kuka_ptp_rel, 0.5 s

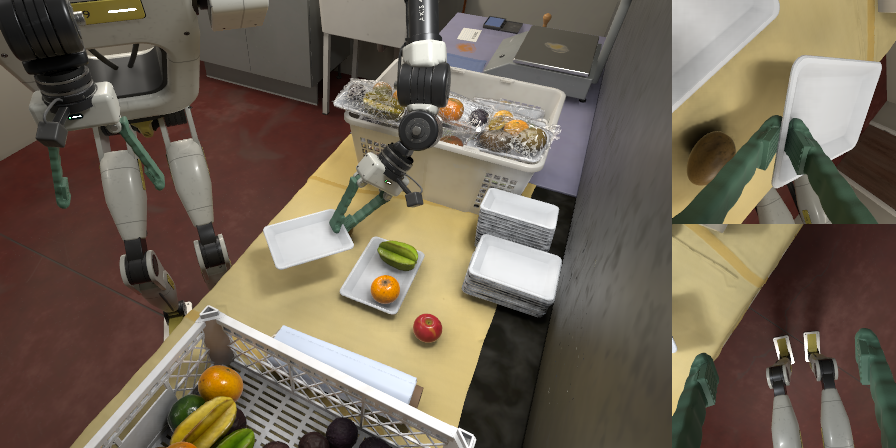R joints 160 -2 -114 94 -61 37 -172, 512 14 1077, 0 0 -100, 0 -100 0, 124. L joints -24 122 11 102 -10 38 -40, 502 387 875, 3 -65 -76, 3 -76 65, 1. Torso joints 404. Camera 1147 177 1533, -69 22 -69, 30 95 0

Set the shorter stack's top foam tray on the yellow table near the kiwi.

R: PTP_REL {A1 0.00, A2 -0.09, A3 0.00, A4 -0.08, A5 -0.02, A6 0.03, A7 0.01}
L: PTP_REL {A1 -8.92, A2 8.72, A3 1.84, A4 -5.12, A5 3.03, A6 6.21, A7 -9.20}
L: GRIP(0.0)
